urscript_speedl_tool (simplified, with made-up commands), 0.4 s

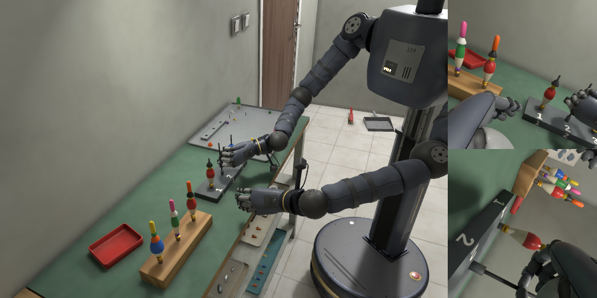R -53 657 971, -87 22 44, -45 -4 -89, 0, tips 18 37 106, 20 51 108, 7 45 62, -10 43 56, -22 41 51. L 72 644 763, -9 54 84, 100 4 8, 96, tips 15 12 123, 21 -106 124, 4 -106 125, -12 -107 122, -28 -104 102. Base. Camera 755, -3 54 84, 100 5 0

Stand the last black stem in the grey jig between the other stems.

right: speedl(in_tool([0.026, -0.003, -0.002, 0.00, 0.00, 0.00]), a=5)
right: rq_move(255)
right: set_thumb([0.000, 0.000, 0.000])
right: set_index([0.000, 0.000, 0.000])
right: set_middle([0.000, 0.000, 0.000])
right: set_ring([0.000, 0.000, 0.000])
right: set_little([0.000, 0.000, 0.000])
left: speedl(in_tool([0.000, 0.000, 0.000, 0.00, 0.00, 0.00]), a=5)
left: rq_move(0)
left: set_thumb([0.000, 0.000, 0.000])
left: set_index([0.000, 0.000, 0.000])
left: set_middle([0.000, 0.000, 0.000])
left: set_ring([0.000, 0.000, 0.000])
left: set_little([0.000, 0.000, 0.000])
set_base([0.000, 0.000, 0.000])
